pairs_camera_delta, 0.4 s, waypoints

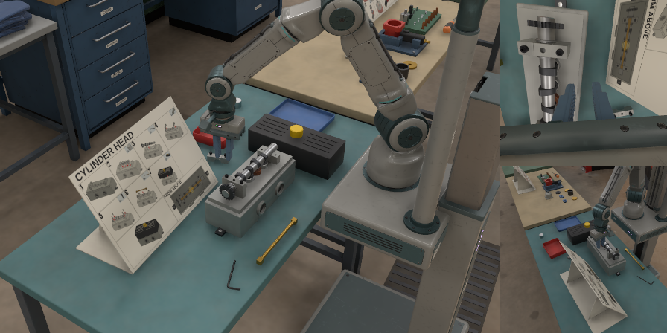R -72 -35 1617, 0 79 62, -93 -23 30, 22. Camera 1144, 0 -79 -61

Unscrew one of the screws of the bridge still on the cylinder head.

position x=+8 y=+32 z=-41 rotation rx=+0.1 ry=+30.3 rz=+23.5
